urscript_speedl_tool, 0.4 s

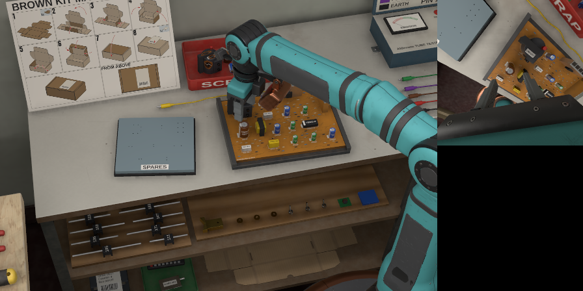R 74 1361 1237, 0 100 0, 49 0 87, 55. Camera 2287, 0 77 63, 100 -1 0

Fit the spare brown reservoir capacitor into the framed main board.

speedl(in_tool([0.000, 0.001, -0.022, 0.00, 0.00, 0.00]), a=5)
rq_move(1)
